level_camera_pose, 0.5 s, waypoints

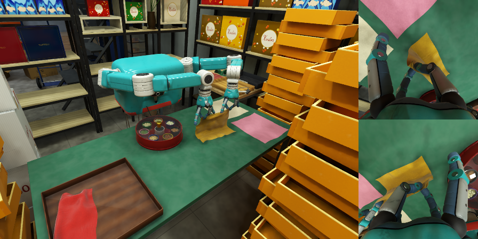R 153 512 863, 9 99 -9, -72 13 68, 0, tips 0 3 120, 76 0 122, 0 15 120, -83 0 119. L 315 516 978, 7 99 -9, 62 -11 -77, 0, tips 0 -3 120, 75 0 122, 0 -14 120, -75 0 122. Base. Camera 648, 2 52 85, 100 -4 0
R538628466509599491428513568000t500500500i500500500m500500500r500500500 L579629495507599491562489423000t500500500i500500500m500500500r500500500 B500500500

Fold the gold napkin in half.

R534636472504600495425506566000t500520483m500471479r498500499 L575637501503600497564495424000t500480482i501500500m500530477
